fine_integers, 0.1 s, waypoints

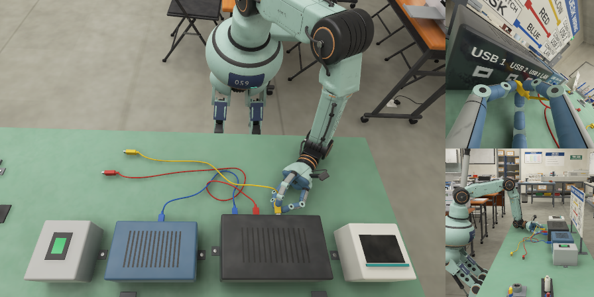R 582 55 50, 79 -61 -3, -61 -79 11, 13, tips 0 -15 145, 13 7 145, -13 7 145. Base. Camera 806 -148 713, -53 6 -85, 2 100 6
58157,5545,4980,18662,-5306,17510,1306,0,-1452,14513,1320,675,14543,-1262,660,14513,0,0,0

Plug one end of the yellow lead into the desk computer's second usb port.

59017,5255,4889,18649,-5315,17505,1169,0,-1428,14457,1146,653,14421,-1052,642,14435,0,-7,0
